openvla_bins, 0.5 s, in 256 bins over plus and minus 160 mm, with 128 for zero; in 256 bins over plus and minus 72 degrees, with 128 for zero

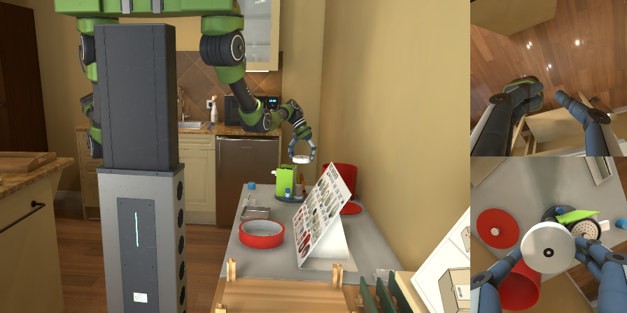R 320 1 1894, 0 97 23, -83 -13 54, 79, tips 0 -49 145, 12 47 147, -12 47 147. L -622 -44 1899, -1 97 23, 49 -19 85, 18, tips 0 18 146, 12 -16 146, -12 -17 146. Base. Camera 656, 1 -97 -23

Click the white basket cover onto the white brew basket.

84 135 165 128 117 125 129 128 128 128 128 128 128 128 128 128 127 128 128 128 128 128 36 128 128 128 128 128 128 128 128 128 128 128 128
